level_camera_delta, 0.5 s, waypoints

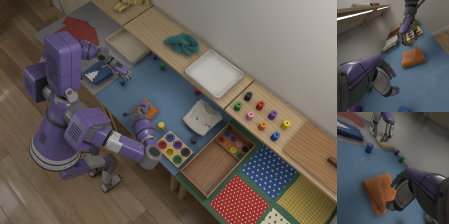R -143 1536 810, 3 100 6, 21 -6 98, 43, tips 15 17 124, 21 76 125, 4 76 125, -13 77 122. L -274 1488 1039, 11 99 -1, -93 11 35, 29, tips 15 -25 124, 21 -69 125, 4 -69 125, -13 -69 122. Base. Camera 2353, 1 88 47, 100 -1 0

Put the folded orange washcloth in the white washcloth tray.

R501490528490442497501t500500500i500500500m500500500r500500500 L500500500500500500501t500500500i500500500r500500500 B500500500
